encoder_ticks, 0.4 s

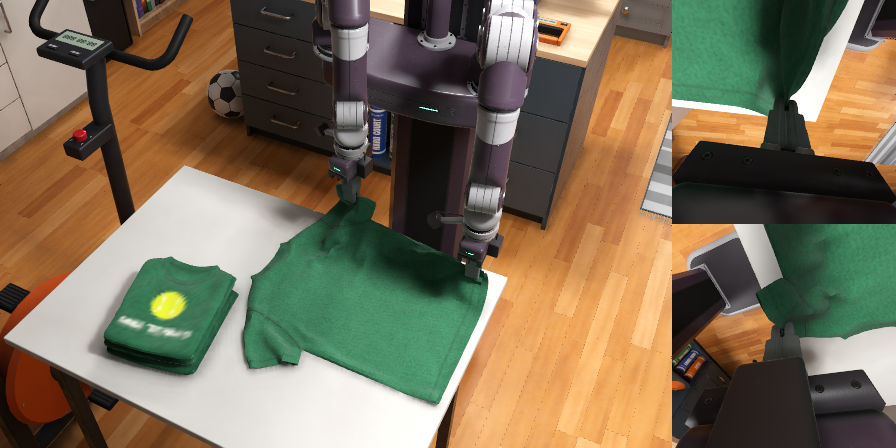R joints -30 47 -4 129 5 9 -55, 331 -26 923, -3 0 -100, 99 -15 -3, 3. L joints 15 49 11 111 -4 14 79, 380 278 875, -9 -1 -100, -100 -1 9, 3. Torso joints 787. Base. Camera 1405 513 1984, -64 -34 -69, -46 89 -1
1701,2586,2000,3520,2102,2150,1417,3,2218,2609,2179,3306,2003,2205,2952,3,787,0,0,2048

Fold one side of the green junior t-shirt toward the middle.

1757,2629,1955,3378,2055,2310,1293,0,2206,2635,2154,3251,2007,2278,2951,0,787,0,0,2048
